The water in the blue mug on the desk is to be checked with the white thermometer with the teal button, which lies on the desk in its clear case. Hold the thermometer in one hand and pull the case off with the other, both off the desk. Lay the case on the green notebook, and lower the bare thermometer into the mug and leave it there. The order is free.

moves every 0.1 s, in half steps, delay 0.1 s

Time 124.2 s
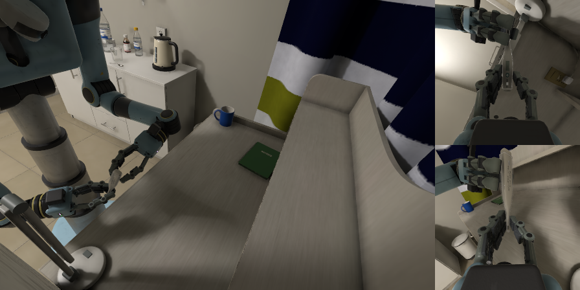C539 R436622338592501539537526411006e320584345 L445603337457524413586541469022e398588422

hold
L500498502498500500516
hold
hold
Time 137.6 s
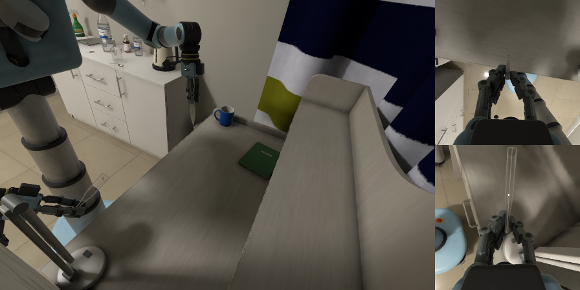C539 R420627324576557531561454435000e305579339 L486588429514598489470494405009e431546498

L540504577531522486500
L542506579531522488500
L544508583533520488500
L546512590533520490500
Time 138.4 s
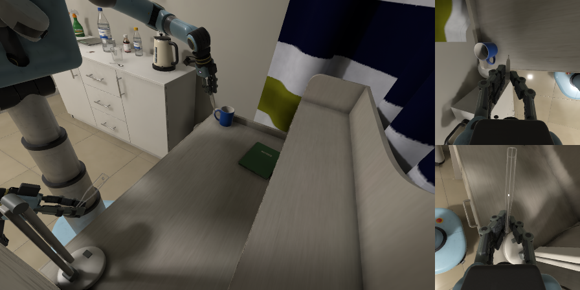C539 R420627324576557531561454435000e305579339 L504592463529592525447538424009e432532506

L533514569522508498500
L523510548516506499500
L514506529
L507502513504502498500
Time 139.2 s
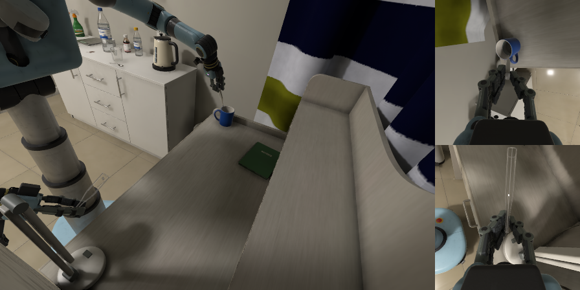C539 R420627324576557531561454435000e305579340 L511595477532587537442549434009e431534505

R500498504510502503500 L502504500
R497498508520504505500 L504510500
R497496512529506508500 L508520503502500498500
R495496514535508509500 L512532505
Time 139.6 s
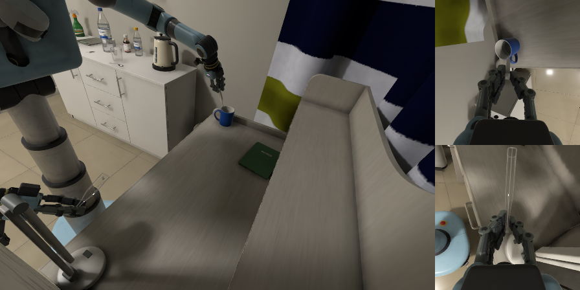C539 R419627325575556534560461430000e306580338 L511596477532588536443548434009e431538504

R495494516537510511500 L515544509
R495494516539510511500 L519552513502500498500
R497494514539508513500 L521560520
R497494512539508513500 L522564524
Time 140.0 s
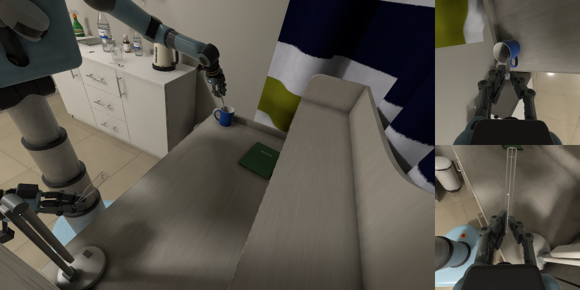C539 R418626328574552543557486419000e305580335 L515605479532587538443550435009e428550498

R497494512537508515500 L520562524
R497494514537508515500 L518558523
R497494512537508515500 L517550519
R497494510537508515500 L513540515
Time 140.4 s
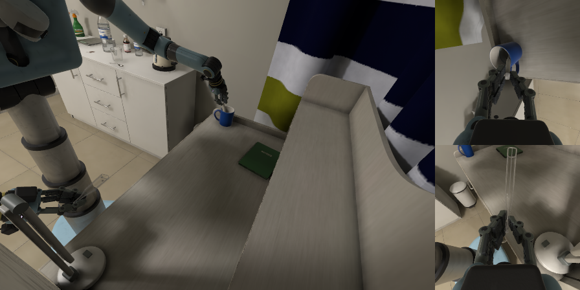C539 R418625331571547552552513416000e306581332 L519618484533587538443550435009e427558491

R497496508537508517500 L509528511
R497496508537508517500 L505518508
R499496508531506514500 L504512504
R500496506523504512500 L502506502500500500516
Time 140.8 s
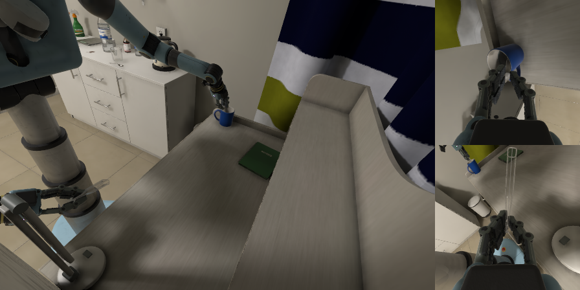C539 R418624333570541559544540420000e307581330 L521623486533586538443550435009e428561489

R500498502514502507500
R500498500
hold
hold
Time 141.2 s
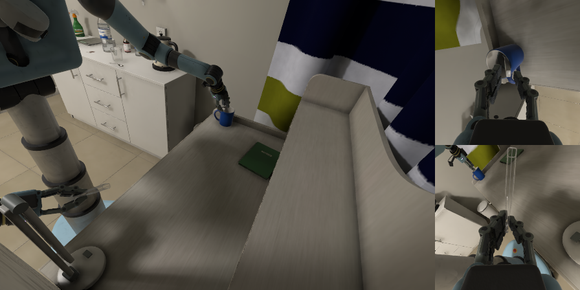C539 R418624333569539561541549423000e308582329 L521624486533586538443550435026e428561488

hold
R500498502510502505500 L498494498
R500498504517504509500 L496488496
R500496504527506514500 L494478494
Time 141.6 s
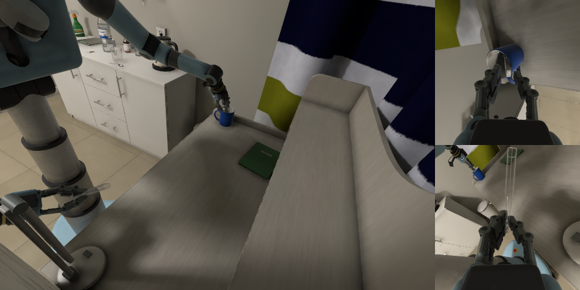C539 R418624334569538562539552425000e308582329 L521623486533586538443551435026e428560489

R500496504531508516500 L491470489500502500500
R502496504535508519500 L485464483500506502500
R502496504535508519500 L484464477500512504500
R502496504535506519500 L480470470500518506500
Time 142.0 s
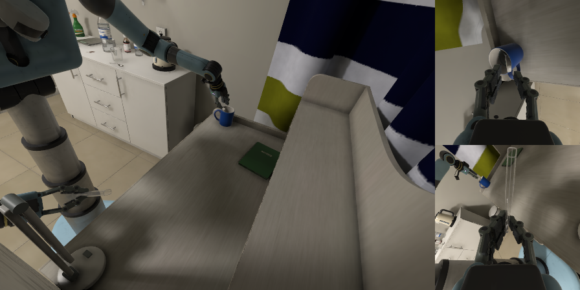C539 R418623335568532566528572436000e310583328 L519617484534586537441550437026e427556493

R502496504533506518500 L477478464499524508500
R504496504533506518500 L473488460499532510500
R504496504535506519500 L473494456497536512500
R504496502535506519500 L471498454497538512500
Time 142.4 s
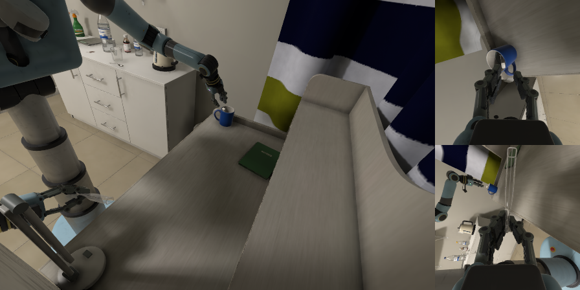C539 R419622336567525570515587454000e312583327 L514613476535588531428547449026e425552498

R504496502535506519500 L470500450497540512500
R504496502533506520500 L470500448495540512500
R504496502535504521500 L470500450495540512500
R504496502535504519500 L468500447493538512500
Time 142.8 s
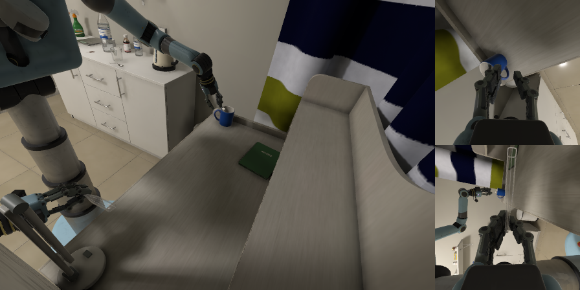C539 R419621336567517572501597476000e314584326 L508613466535592520413540470026e424549500

R506494500535504519500 L466502445493538512500
R506494500533506518500 L466500443491538511500
R506494500535504519500 L464500443489538509506
R506496502535504519500 L462502441489538509500
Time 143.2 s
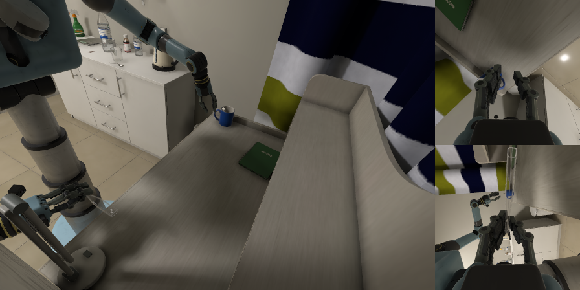C539 R421621336568509573487599500000e316585326 L501614455532595506406532493026e422548502

R506494500535504519500 L462502441487538509500
R506494500535504519500 L463502437485538509500
R506494498535504519500 L461502437483536507500
R508494501535502517500 L459504433481536507500
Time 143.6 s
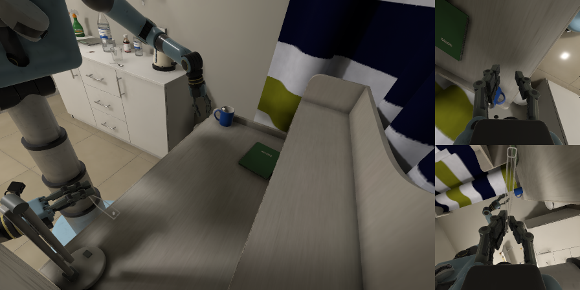C539 R422619337569500572474593525000e318586327 L494614443526596490405527516032e420549502

R508494501535502517500 L457504433479534507500
R508494499535502517500 L457504431477534506500
R508494499535504519500 L455504428476532504506
R508492499537504517500 L453504426472530504500
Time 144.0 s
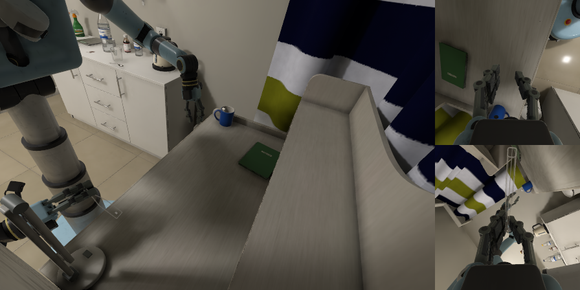C539 R424618336571491570464581546000e320586328 L485615429518594472410527534032e417554499

R508494501537502517500 L453506426470528504500
R510494499535502517500 L453506426468526504500
R510494499535502517500 L451506424468522502500
R510492499537502515500 L451508424466520501500
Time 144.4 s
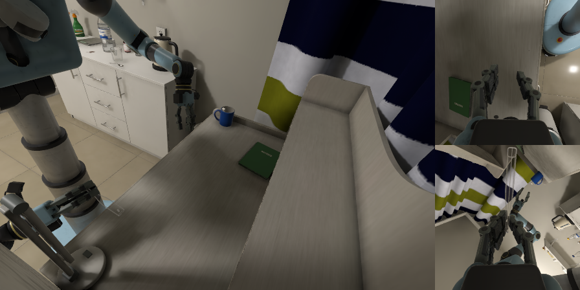C539 R425617336574483565456562565000e322587329 L476616414509586451417534545038e411562494

R510492499537502515500 L450508422464516501500
R512492499535502517500 L452508422462512503500
R512494497535502517500 L450508422460510503500
R512494499537502515500 L450508422460506503500
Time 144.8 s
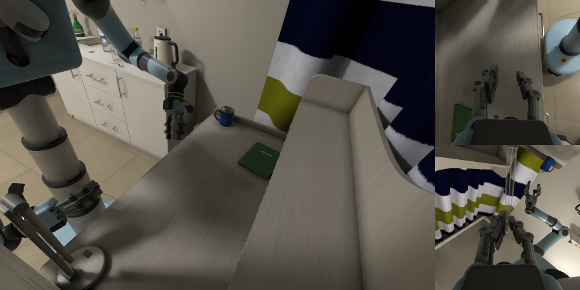C539 R428616336577476559451538579000e324587332 L466618398502572430422544544038e401572485

R514494497537502515500 L450510422460502503500
R516492497537502517500 L450510420460496503500
R516494497535502517500 L450512422460492503500
R516492499537502517500 L450512422462488503500
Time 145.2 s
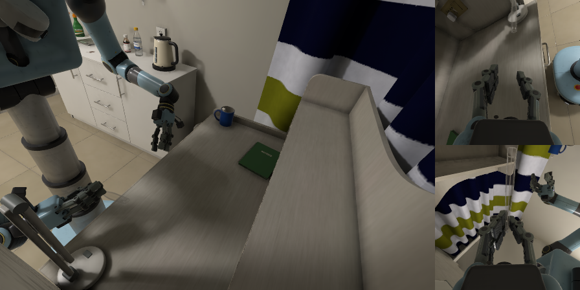C539 R431614336581470551450511586000e325587335 L456620382500549413421554530038e387580471

R516494497537502515500 L451512424464486505500
R516494497537502515500 L453512424466484505500
R518494497535502515500 L455512428467482506500
R518494497535502515500 L460512439473482506500
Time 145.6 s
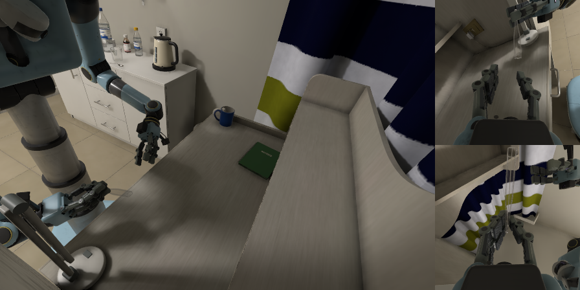C539 R434613335585468542451483586000e326587338 L447622367509526404418557508038e373583454

R518492495535502515500 L467510451479486507500
R514494497531500512500 L478508466486490505500
R512496497525500510500 L488506479492494503500
R506498498516500505500 L493502491
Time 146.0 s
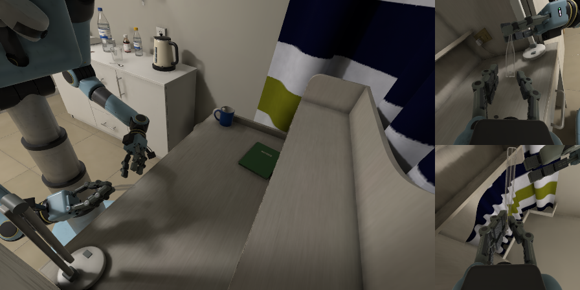C539 R438612334588467534454460579000e327586342 L442624358517513402416554493038e366583445

hold
L500500500500500500500
hold
L500500500
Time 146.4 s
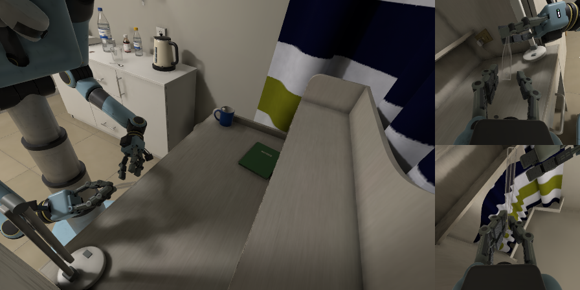C539 R438612334589467533455456577000e327586342 L441624358518513402416554492038e366583444

L500498498
L501500492
L503500482498498498500
L506500472498498496500
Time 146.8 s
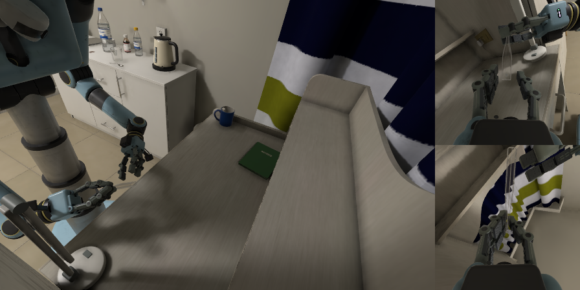C539 R438612334589467533455456577000e327586342 L441624357518513402416554492038e366583443

L506500468498498496500
L506500470500498498500
L504502478
L503500486
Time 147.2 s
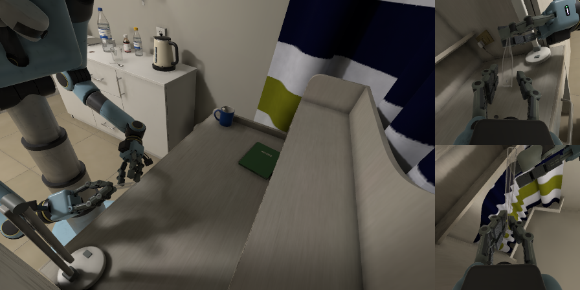C539 R438612334589467533455456577000e327586342 L443624351520511403418556490038e367584437

L500500494
L500500498
hold
L500500500500500500462
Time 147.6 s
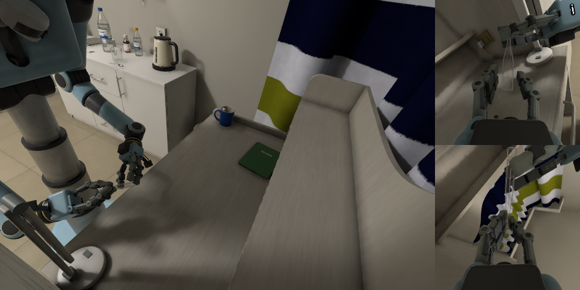C539 R438612334589467533455456577000e327586342 L443625349520511403418556490038e367584436

hold
hold
hold
hold
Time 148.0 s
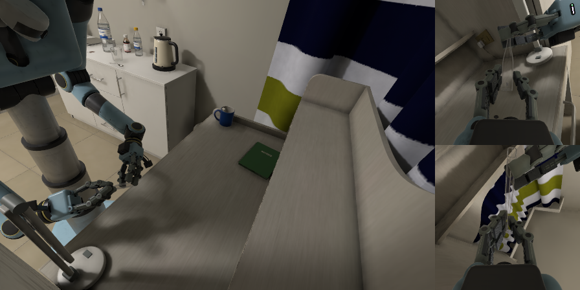C539 R438612334589467533455456577000e327586342 L443625349520511403418556490023e367584436

hold
hold
hold
R500500500500500500524
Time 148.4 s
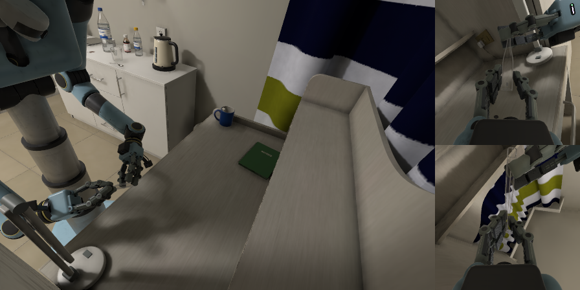C539 R438612334589467533455456577000e327586342 L443625349520511403418556490022e367584436

hold
hold
hold
hold
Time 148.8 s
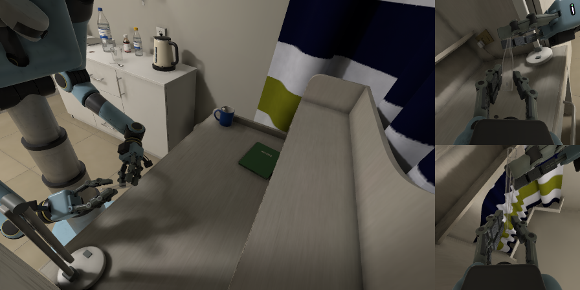C539 R438612334589467533455456577030e328586342 L443625349520511403418556490022e367584436

hold
R498498500
R492500497 L504498502
R480500495 L512496505
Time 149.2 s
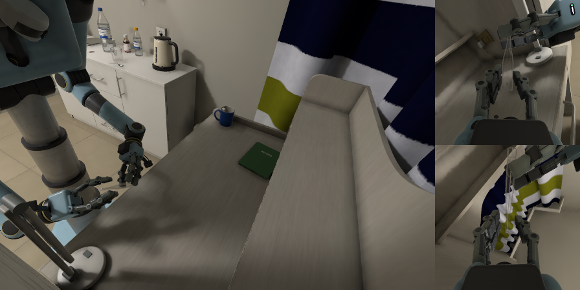C539 R438612334589467533455456578030e327586342 L443625349520511403418556490022e367584436

R471502490 L521494510502500500500
R459502485 L535494519508500503500
R449504482 L552496528514500505500
R447504482 L571498537520500507500
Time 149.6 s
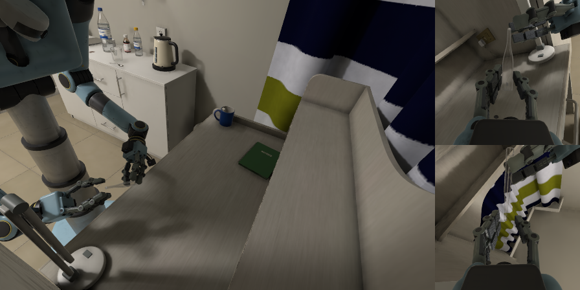C539 R431612332589467533455456578030e321585340 L448624352520515403417555492022e372586440

R453502484 L585500548525498512500
R465502487 L592502555529494516500
R477500492 L594506557531488518500
R486500495 L594508555531484518500
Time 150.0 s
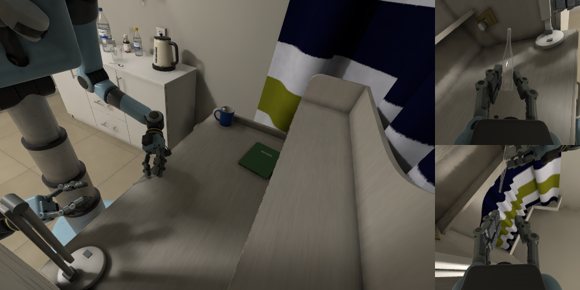C539 R423613329589467533455456578030e315584337 L465624362519533408412548499022e386587450

L590508555529478518500
L586508553525474520500
L581510550521470520500
L579510548519468517500
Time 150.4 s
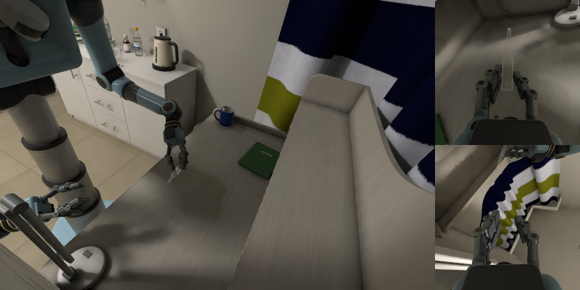C539 R422613328589467533455456578030e314583337 L483625373526552419407536493022e399586455

L575512546517466517500
L573512545513464517500
L569512543511464517500
L567512541509462517500
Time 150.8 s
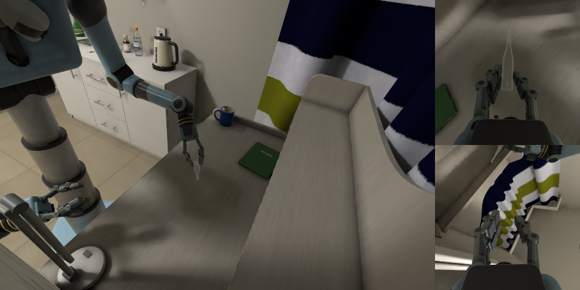C539 R422613328589467532455456578030e314583337 L498627382536563431407526474022e407585456

L565512541509462515500
L563514539507462515500
L559514538505462512500
L557516536503460512500
